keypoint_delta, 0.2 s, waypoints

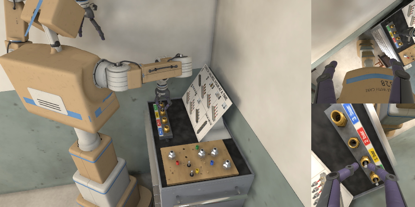R -3 845 1012, -1 100 1, -91 -1 42, 21, tips 0 -19 146, 0 18 147. L -365 406 1100, 0 100 0, 91 0 -42, 126, tips 0 75 146, 0 -74 147. Base. Camera 941, -4 63 78, 100 6 0

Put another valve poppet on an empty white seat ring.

R527492409503500498503501498t500499500i500500500 L501500498499499501499500501 B500500501
